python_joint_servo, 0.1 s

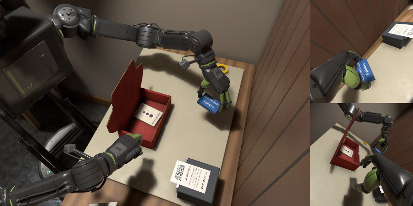R joints 70 29 -62 86 104 -65 -43, 498 -3 130, 0 26 -97, 0 97 26, 60, tips 15 9 124, 23 85 126, 6 84 125, -10 40 66, -22 39 59. L joints 59 41 -29 78 57 -81 10, 619 317 141, -1 -15 -99, -99 12 -1, 75, tips 16 -4 125, 23 -94 126, 6 -94 126, -10 -43 56, -22 -42 50. Torso joints 355. Base. Camera 792 -224 895, -36 45 -81, 81 58 -3
right.servo_j([1.213, 0.511, -1.083, 1.498, 1.820, -1.139, -0.757])
right.gripper.move(0.060)
right.move_thumb(0.015, 0.009, 0.124)
right.move_index(0.023, 0.085, 0.126)
right.move_middle(0.006, 0.084, 0.125)
right.move_ring(-0.010, 0.040, 0.066)
right.move_little(-0.022, 0.039, 0.059)
left.servo_j([1.024, 0.715, -0.498, 1.355, 0.988, -1.415, 0.183])
left.gripper.move(0.075)
left.move_thumb(0.016, -0.004, 0.125)
left.move_index(0.023, -0.094, 0.126)
left.move_middle(0.006, -0.094, 0.126)
left.move_ring(-0.010, -0.043, 0.056)
left.move_little(-0.022, -0.042, 0.050)
torso.move(0.355)
base.move(0.000, 0.000, 0.000)

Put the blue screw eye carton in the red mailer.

right.move_ring(-0.010, 0.040, 0.065)
left.servo_j([0.981, 0.748, -0.468, 1.431, 1.151, -1.466, 0.002])
left.gripper.move(0.061)
left.move_thumb(0.017, -0.018, 0.125)
left.move_index(0.023, -0.086, 0.126)
left.move_middle(0.006, -0.089, 0.126)
left.move_little(-0.021, -0.041, 0.051)
